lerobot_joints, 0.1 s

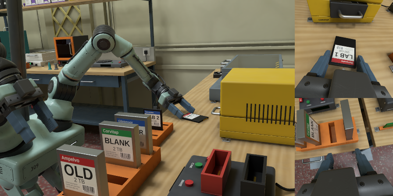R joints 108 42 132 119 110 -63 -147, 329 -326 166, 58 0 -82, 0 -100 0, 58. L joints -28 40 -72 112 -63 -63 46, 478 303 19, 81 -28 -51, -33 -94 0, 69. Torso joints 272. Camera 804 -738 382, -42 87 -26, 91 42 -6
{"right_j1.pos": 108.1, "right_j2.pos": 41.7, "right_j3.pos": 131.9, "right_j4.pos": 119.5, "right_j5.pos": 110.1, "right_j6.pos": -63.2, "right_j7.pos": -147.2, "right_grip.pos": 62, "left_j1.pos": -28.0, "left_j2.pos": 40.4, "left_j3.pos": -71.6, "left_j4.pos": 111.7, "left_j5.pos": -63.3, "left_j6.pos": -62.9, "left_j7.pos": 45.8, "left_grip.pos": 74, "t1.pos": 272.2}

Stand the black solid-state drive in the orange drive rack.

{"right_j1.pos": 108.2, "right_j2.pos": 41.7, "right_j3.pos": 132.0, "right_j4.pos": 119.5, "right_j5.pos": 110.1, "right_j6.pos": -63.2, "right_j7.pos": -147.2, "right_grip.pos": 62, "left_j1.pos": -37.6, "left_j2.pos": 34.8, "left_j3.pos": -75.5, "left_j4.pos": 115.4, "left_j5.pos": -64.8, "left_j6.pos": -54.4, "left_j7.pos": 50.3, "left_grip.pos": 63, "t1.pos": 272.5}
